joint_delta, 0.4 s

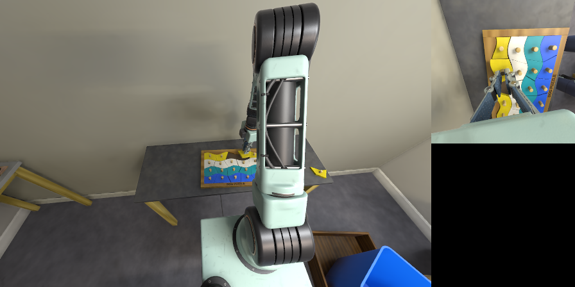R joints 1 37 -13 115 15 29 55, 458 -87 84, 0 -1 -100, -98 -19 0, 11. Torso joints 398. Base. Camera -5 128 742, 62 -6 -78, -10 -99 0

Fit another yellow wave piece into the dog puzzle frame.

R507518510500508483494495 B500500500
